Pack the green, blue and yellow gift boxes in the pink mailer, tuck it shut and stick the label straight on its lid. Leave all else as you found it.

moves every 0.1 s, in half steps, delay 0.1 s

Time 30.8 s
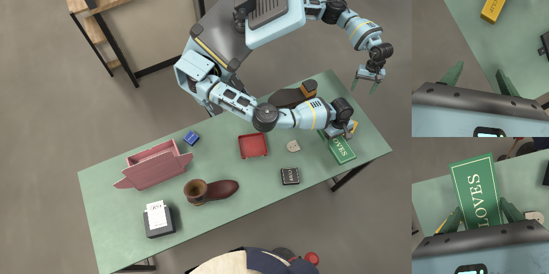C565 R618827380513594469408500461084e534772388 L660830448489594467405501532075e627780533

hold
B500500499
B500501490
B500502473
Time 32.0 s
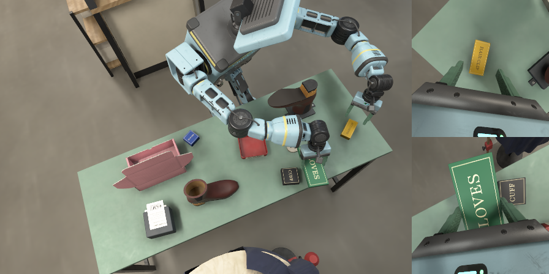C565 R587827354505594467401500485084e508772383 L645830410481594471416500555075e634780500

hold
hold
hold
L499516496
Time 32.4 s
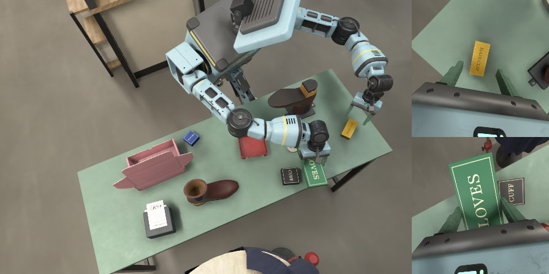C565 R588827355505594467401500485084e508772383 L645830410481594471416500555075e634780500

L496534491498500501500
L493546486
L493548486496498501500
L493548488498500501500
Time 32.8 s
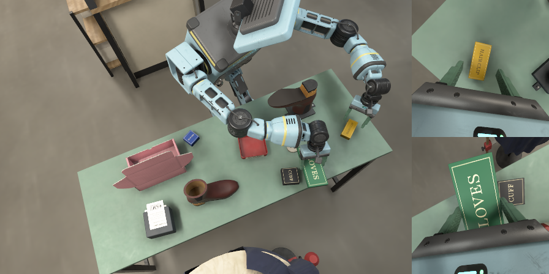C565 R588827355505594467401500485084e508772383 L645836408481593470416500555075e633783499

L496540491
L498532493
L497524495
L499514498
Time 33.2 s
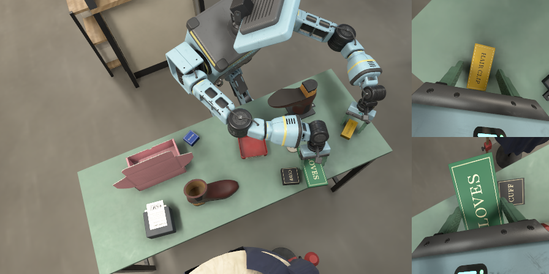C565 R588827355505594467401500485084e508772383 L643845406480593469416500555075e632787496

hold
hold
L500500500500500500467
hold
hold
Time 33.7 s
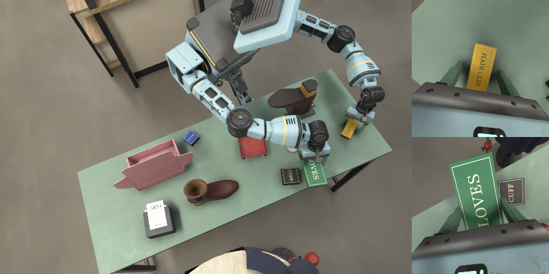C565 R588827355505594467401500485084e508772383 L643847406480593469416500555074e631788496

hold
hold
hold
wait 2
R499488510500488500500 L500476500
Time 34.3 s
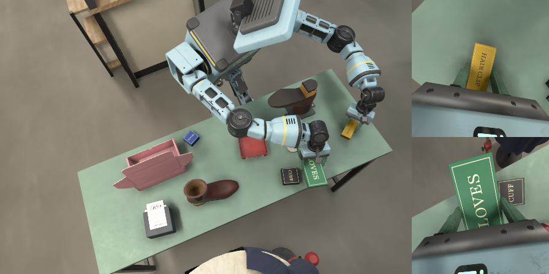C565 R588827355505594467401500485084e508772383 L643847406480593469416500555044e631788496

R498476522500472500500 L501452502
R498464532500462500500 L505428505
R498460539500456500500 L512414509
R500456541500452500500 L519400513
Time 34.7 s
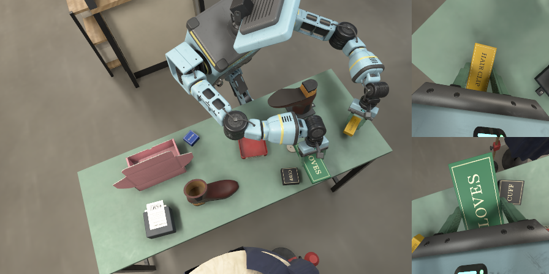C565 R587822360512594468407500464084e504770380 L644835406480593469416501555044e633784497

R498458541500450500500 L522396518
R498458539502452500500 L526396521
R498456541502452500500 L526394519
R498458541500452500500 L526396519
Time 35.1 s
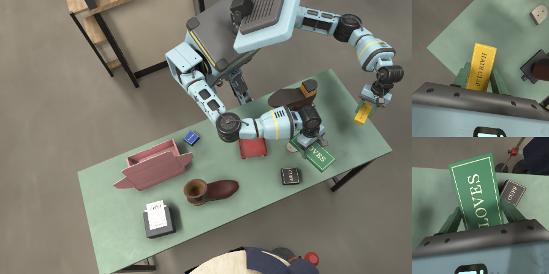C565 R587812369523594475426500433084e498765376 L649812410480593469416501555044e635774499

R496456540500452498500 L526398519
R495458542502452500500 L522410518
R495458542500452500500 L517432513
R497458543500450500500 L511462507
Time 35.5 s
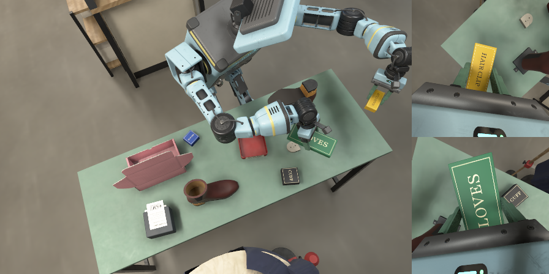C565 R586803378530594485455500411084e494762374 L654792414480593469416501555044e635764499

R497456543500452500500
R495456542500452500500 L500500500
R495456542500452500500
R495458544502450500500
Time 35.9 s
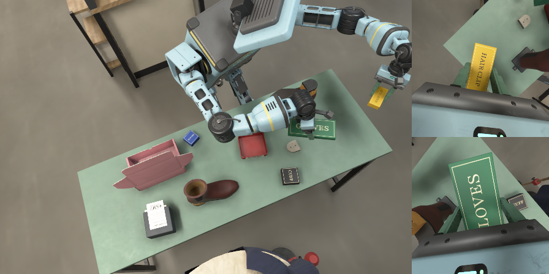C565 R585794387534594496490500400084e492759373 L655789415480593469416500555044e634762498

R495458544502450500500
R494456542500452500500
R494456542500452500500
R494458542500452500500
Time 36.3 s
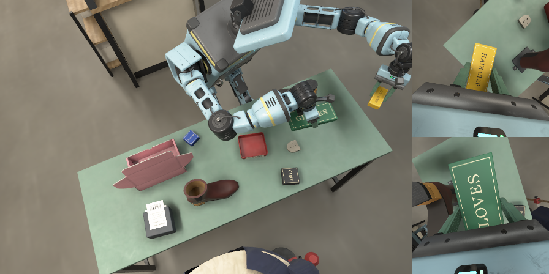C565 R583784396533594509527500404084e493756374 L655789415480593469416500555044e634762498

R494460542500454498500
R493464535500458498500
R493472527500468500500
R498484516500482500500
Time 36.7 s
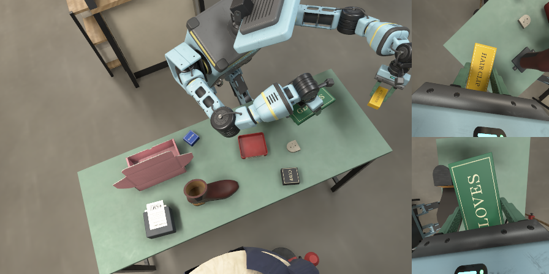C565 R582776404529594519557499418084e496754376 L655789415480593469416500555044e634762498

hold
hold
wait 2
B499498499
B497495498
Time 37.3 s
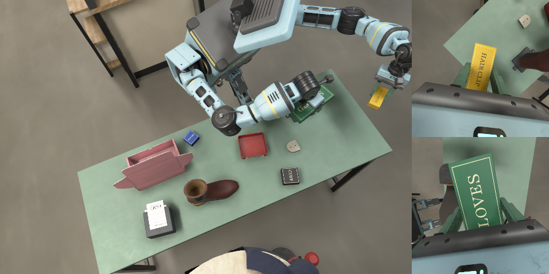C565 R581775406528594521561499421084e497753377 L655789415480593469416500555044e634762498

B495491498
L496498499 B493488497
R496498499 B492486496
B490484495
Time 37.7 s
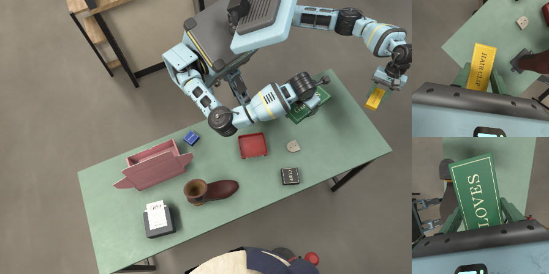C565 R577775405528594521561500421084e492753376 L651789413480593469417500555044e630762497

B489482494
B487479493
B486477492
B485474492
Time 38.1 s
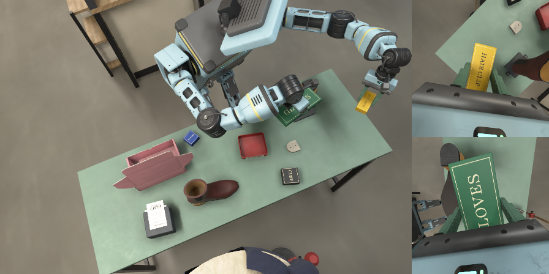C565 R566775402528594520559500419084e481753375 L640789410479593469418500557044e621762493

B483472491
B482470491
B481469490
B480467489
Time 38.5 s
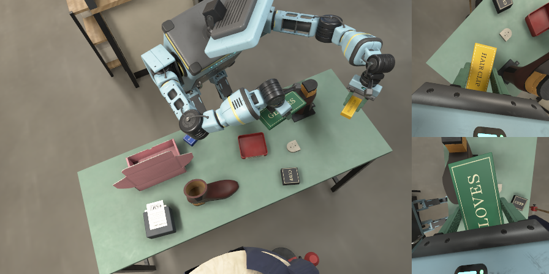C565 R550775399529594519557500418084e464753374 L624789404478593470419500559044e607762488

B479466489
B478465489
B478463488
B478462488
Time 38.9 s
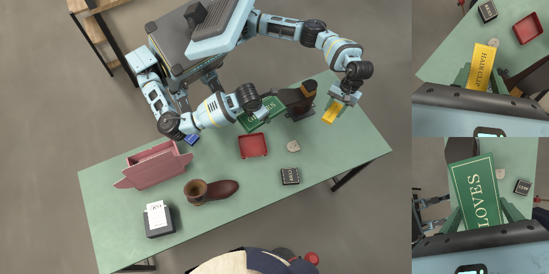C565 R529775396529594519554500416084e442753374 L603789398478593471421500562044e590762483

B477462488
B476461487
B476461487
B476460487
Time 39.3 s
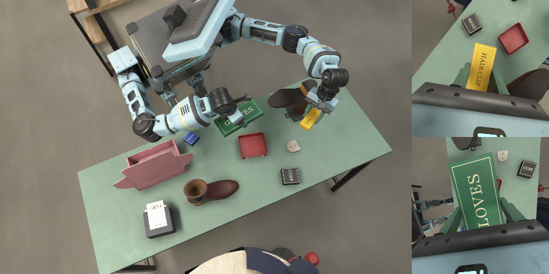C565 R506775392530594517551500414084e418753374 L580789392476593472424500565044e569762477

B476460487
B476461488
B476462488
B477462488
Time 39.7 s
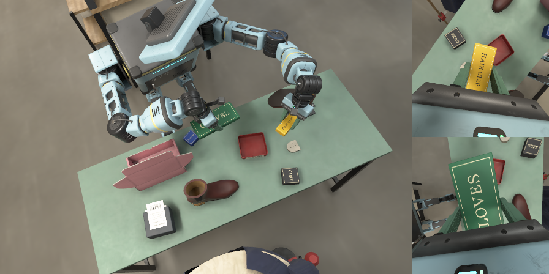C565 R481775390531594516548500412084e393753375 L555789387475593473426500567044e548762473

B477462488
B478463488
B479465488
B479466489
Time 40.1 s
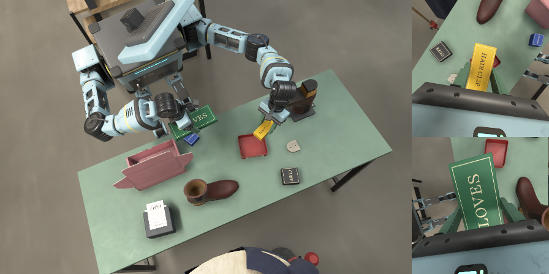C565 R458775389531594515544500410084e370753377 L532789383474593473429500570044e528762469

B480467490
B481469490
B483471490
B484473491
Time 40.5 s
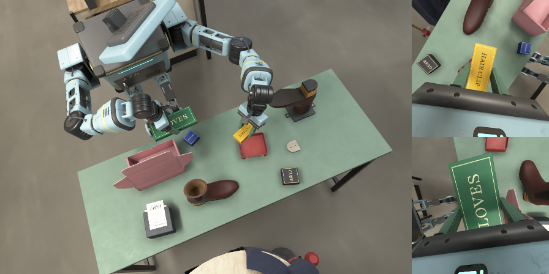C565 R438775389532594514542499409084e349753379 L512789381474593474431501572044e511762466

B485475492
B486477493
B488480494
B489482495
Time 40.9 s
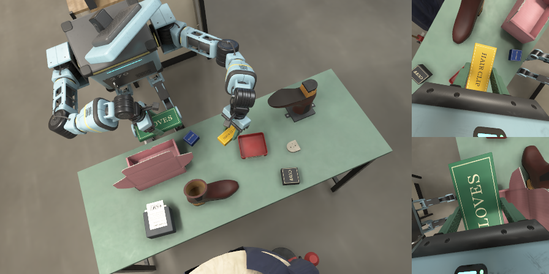C565 R422775389532594513539499408084e333753382 L496789379473593475433500574044e497762464

B491485495
B493487496
B494490497
B495493498
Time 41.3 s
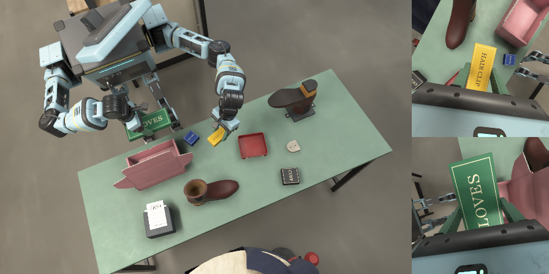C565 R413775389532594513538499407084e324753383 L486789378473593475434501575044e489762464

B497496498
hold
hold
hold
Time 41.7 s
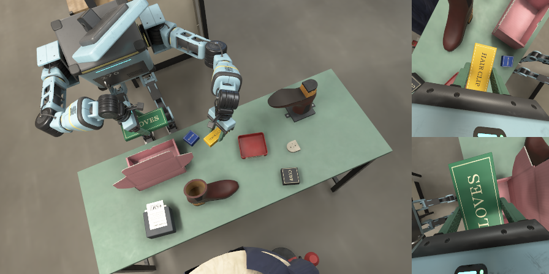C565 R410775389532594512537499407084e321753384 L483789378473593475434501575044e486762463

hold
hold
R497526487
R497556472
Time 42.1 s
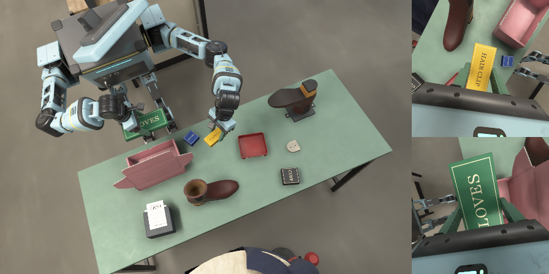C565 R410775389532594513537499407084e321753384 L484789378472593475434500575044e486762463

R493580461
R493590455 L496502501
R491598452 L473508510
R493598453500498500500 L444518519
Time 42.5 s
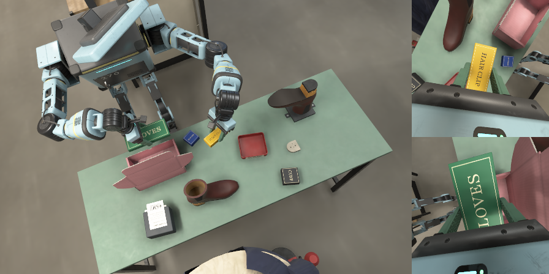C565 R409791381532594513537500407084e318762382 L483789378472593475434501575044e486762464

R493596453 L419526527
R491594452 L405530532
R492582459 L398532534
R495564470 L401530533
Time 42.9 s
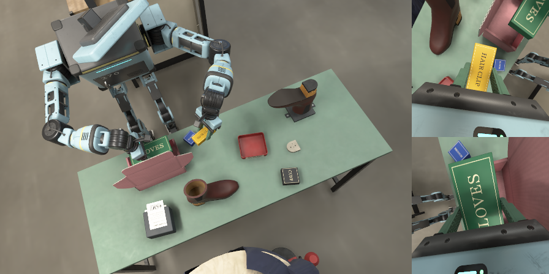C565 R408812371532594513538500408084e316773382 L467794383473593475434501575044e490766469

R498536483 L412526529
R499510496 L432522524
L462512513
L486504505
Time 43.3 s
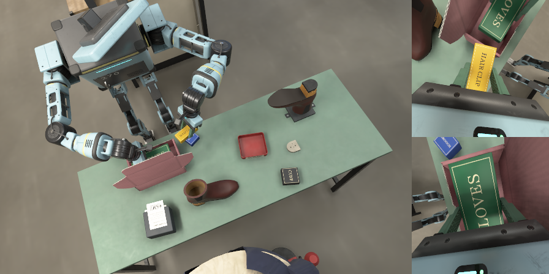C565 R407821367532594513538500408084e316778382 L448800389472593475434501575044e491770471

L498500500
hold
hold
hold
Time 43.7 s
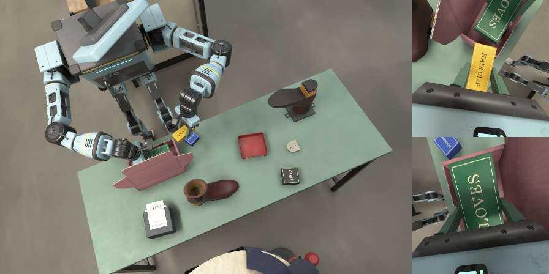C565 R407821367532594513538500408084e316778382 L446801389472593475434500575044e491770471

R502520500
R504544499
R504566501
R502576500500498500500
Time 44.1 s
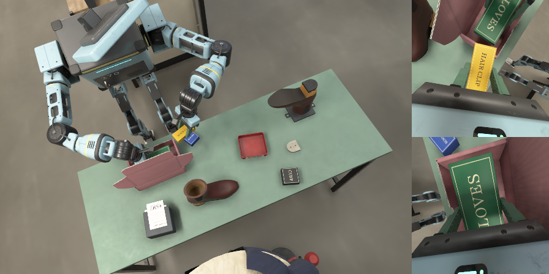C565 R408827366532594513538500408084e316780383 L447801389472593475434500575044e491770471

R500580500
R500572500
R500552502
R500536500
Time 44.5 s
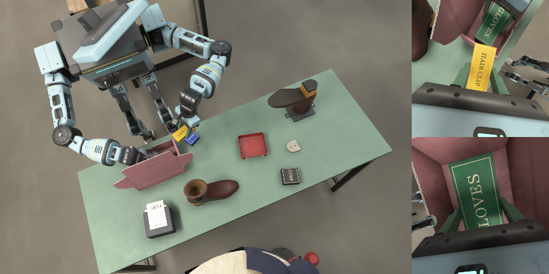C565 R408843367532594514539500408084e317788384 L447801389472593475434500575044e491770471

R500518500
hold
hold
R500504500500500500516
hold
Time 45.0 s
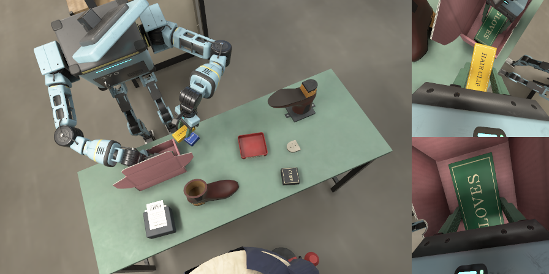C565 R408846367532594513539500408084e317790385 L447801389472593475434500575044e491770471

hold
R500500500
hold
hold
R500472500
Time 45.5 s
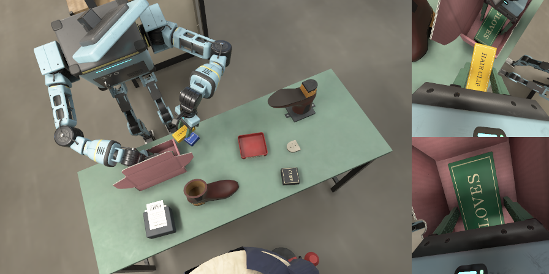C565 R408847367532594513539500408100e317791385 L447801389472593475434500575044e491770471

R500442500
R498416500
R494412500 L496502499
R477414500 L476516488500506500500
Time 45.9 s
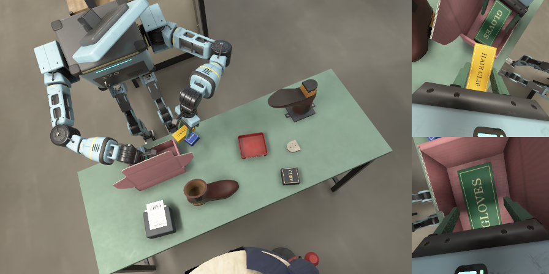C565 R408834367532594513539499408100e316786384 L447801389472593475434500575044e491770471

R454428501 L453532474500514500500
R426448500 L431544462500522500500
R409462500 L421550455500526500500e456518439
R401470500 L418554450500526500500e447518433
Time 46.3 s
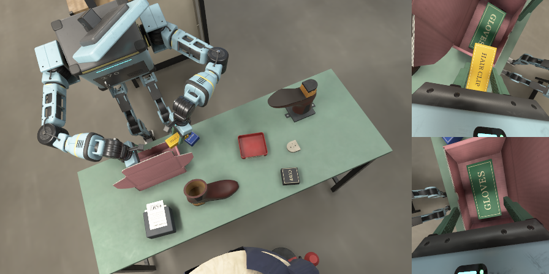C565 R396820367532594513539499408100e307779381 L436808383469593479444500583044e487773464

R402470502e406484503 L420552449498526500500e441520433
R413478503 L429546453498522500500e444518444
R432480501 L445534463498518500500e451514457
R463490501 L472518480
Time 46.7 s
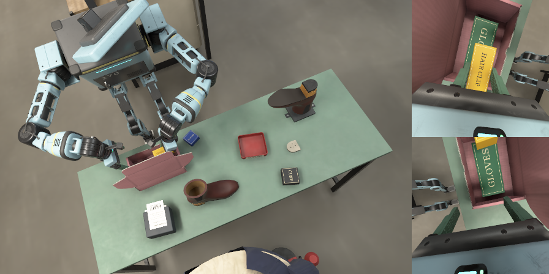C565 R376814366532594513539499408100e287776381 L419818372466593484460501592044e475777450

L491506494
hold
hold
L500516498
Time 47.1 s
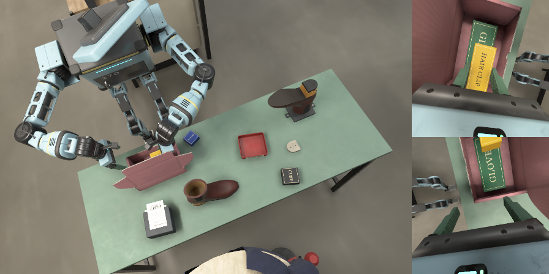C565 R373813367532594513539500408100e283775382 L417820371466593485462501592044e471778447

L501536496
L500556498
L500564498
L500564498
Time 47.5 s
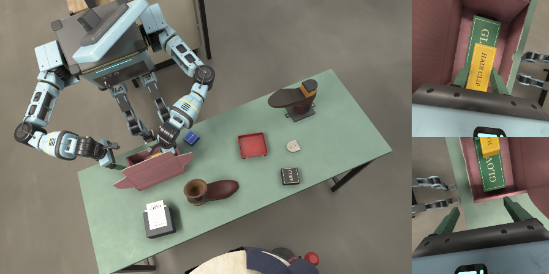C565 R373813366532594513539500408100e283775382 L417829370466593485462501592044e470782447

L500556498
L500544500
L500528500
L502514500
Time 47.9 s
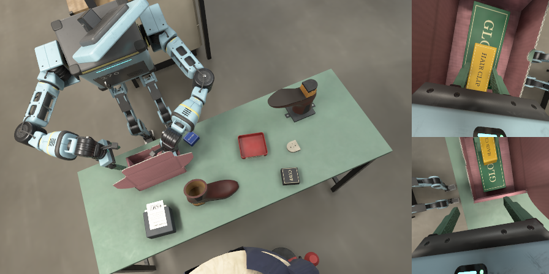C565 R373813366532594513539500408100e283775382 L417840370466593485462501592044e469788448

hold
hold
L500502500500498500516
hold
L500502500500500500500
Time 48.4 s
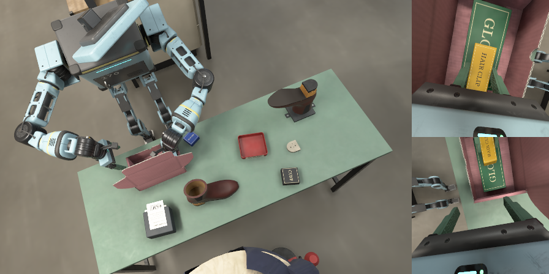C565 R373813367532594513539500408100e283775382 L417841370466593485461501592044e469788448

hold
hold
hold
hold
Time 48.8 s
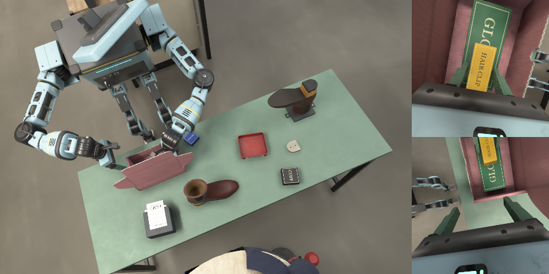C565 R373813367532594513539500408100e283775382 L417841370466593485461501592060e469789448

hold
hold
L500500500
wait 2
R499476487500500500460 L500474500
R498452475500500498460 L502446500
R497430464501500496460 L503424505500498500500
